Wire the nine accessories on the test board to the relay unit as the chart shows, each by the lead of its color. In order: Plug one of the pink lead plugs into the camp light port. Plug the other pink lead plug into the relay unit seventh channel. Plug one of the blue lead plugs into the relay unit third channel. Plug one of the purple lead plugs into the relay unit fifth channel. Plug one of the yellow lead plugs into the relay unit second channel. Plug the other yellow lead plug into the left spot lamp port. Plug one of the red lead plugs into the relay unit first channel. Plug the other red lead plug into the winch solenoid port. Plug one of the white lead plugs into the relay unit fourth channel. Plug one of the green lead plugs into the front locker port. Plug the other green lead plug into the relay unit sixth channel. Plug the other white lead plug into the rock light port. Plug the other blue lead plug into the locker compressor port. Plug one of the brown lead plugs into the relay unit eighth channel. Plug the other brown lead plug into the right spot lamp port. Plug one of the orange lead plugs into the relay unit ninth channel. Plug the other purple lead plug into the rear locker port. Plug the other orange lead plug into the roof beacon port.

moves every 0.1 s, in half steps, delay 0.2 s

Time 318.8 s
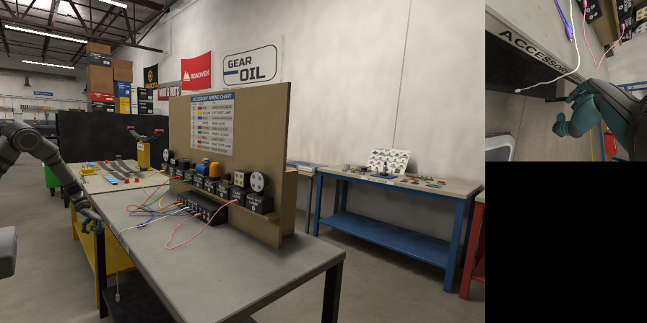C509 R342625505495595468600506501014t514521591i514558592m505537562e312517464

R504612515467460484500
R506614515467460484500
R506614513467460484500e497614575
R507614512467458484500e489620569
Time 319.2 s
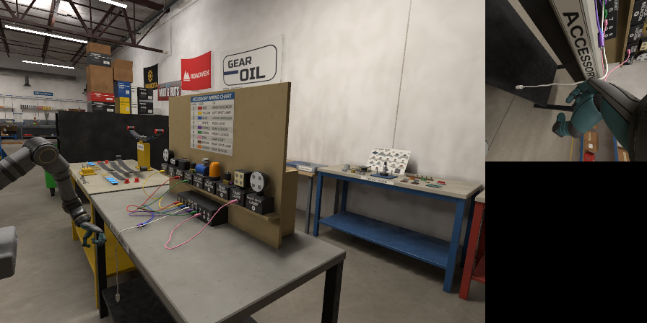C509 R342642507511587452598499521014t514521591i514558592m505537562e316531479

R507612511467458484500e483622560
R506612513469458484500e475626554
R505612511469460485500
R505610511469460485500
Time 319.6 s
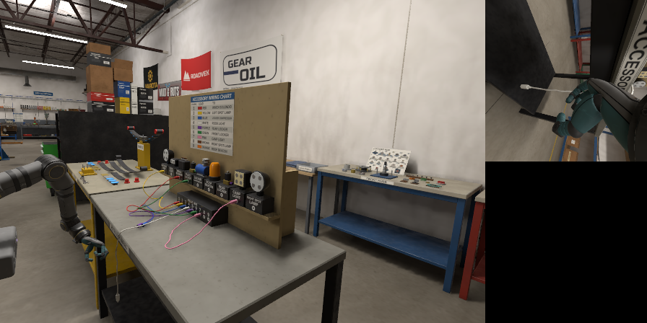C509 R343658509529576441591497541014t514521591i514558592m505537562e315549490

R505604511470462487500
R505592509474466488500
R506578507478472489500
R503552503486480493500
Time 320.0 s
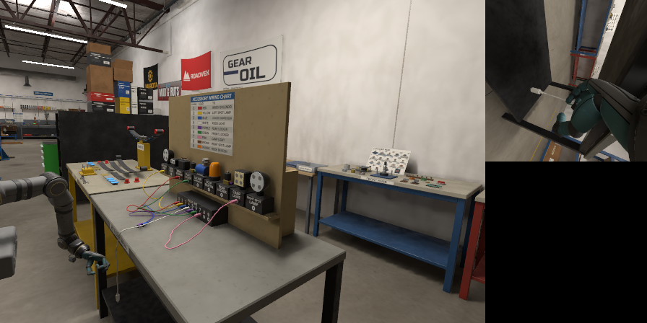C509 R344674511546563437581498558014t514521591i514558592m505537562e310567496

R502530501
hold
hold
R502500499
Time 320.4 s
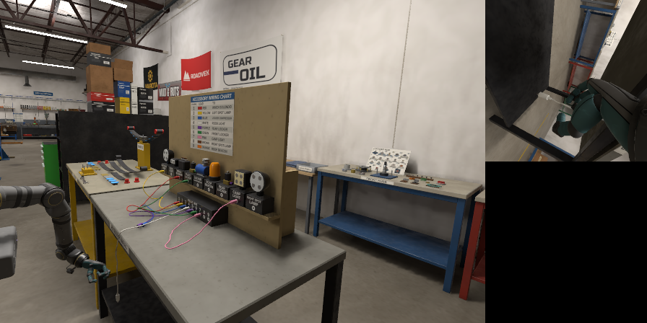C509 R345682511555556438575500566014t514521591i514558592m505537562e306579497

hold
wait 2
R513508501497490497500t500497500i500503500
R525518500494480493500
R537528500489468489500
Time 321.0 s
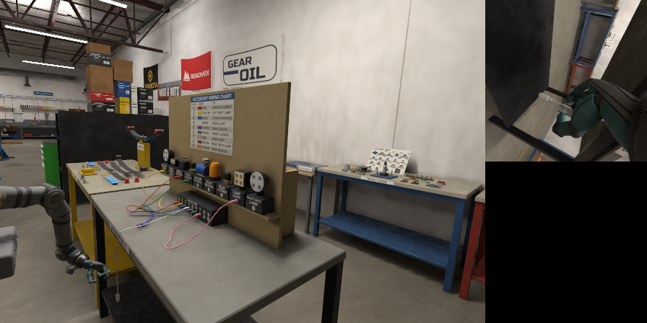C509 R345682512555556438574500567014t514521591i514558592m505537562e305579497

R546536500488462487500
R552538503486458485500
R552538503488456485500
R548534502488460487500
